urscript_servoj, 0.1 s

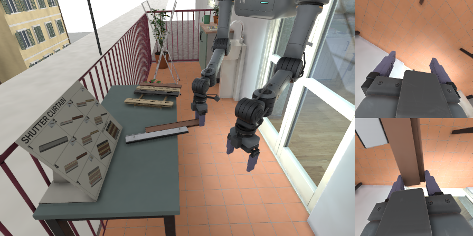R joints 7 -9 -35 67 15 -79 38, 390 19 13, -2 0 -100, -27 -96 1, 55. L joints 12 5 21 77 -12 -90 -9, 480 401 90, 0 0 -100, 0 -100 0, 94. Torso joints 630. Base. Camera 946 777 639, -41 -74 -54, -87 50 -3
servoj([0.1288, -0.1633, -0.6194, 1.1639, 0.2584, -1.3732, 0.6553]) # right
rq_move(105) # right
servoj([0.2106, 0.0814, 0.3658, 1.3474, -0.2142, -1.5729, -0.1602]) # left
rq_move(0) # left
set_torso([0.630])
set_base([0.000, 0.000, 0.0000])

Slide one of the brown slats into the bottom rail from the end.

servoj([0.1290, -0.1616, -0.6228, 1.1657, 0.2606, -1.3724, 0.6566]) # right
rq_move(76) # right
set_base([0.000, 0.000, -0.0003])
